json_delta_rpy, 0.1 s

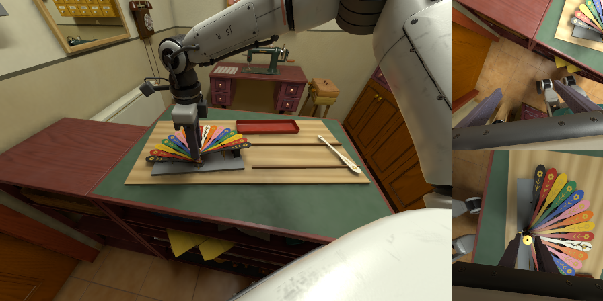R 507 -92 93, 0 0 -100, 90 -44 0, 34. L 382 308 291, 0 0 -100, 0 -100 0, 128. Base. Head -24 44. Camera 145 -33 430, 66 -29 -69, -41 -91 0

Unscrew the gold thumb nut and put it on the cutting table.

{"right": {"rotation": {"roll": 0.0, "pitch": 0.0, "yaw": -1.2}}}
